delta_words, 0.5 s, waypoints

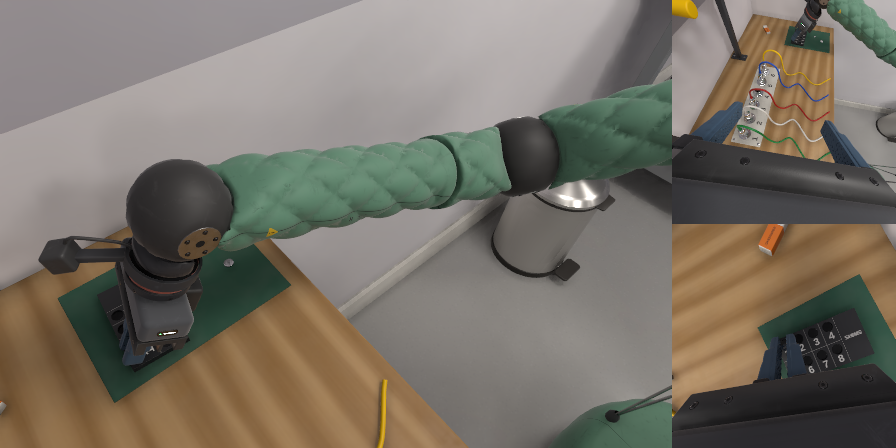R -210 494 233, -41 89 -19, -43 0 90, 9. L 158 266 -156, -56 64 52, 74 11 67, 110. Camera 527, 2 76 64, 100 -3 0

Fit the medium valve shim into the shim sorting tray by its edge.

R left 2 down 7 near 4 tipaway 0 close 1 L away 1
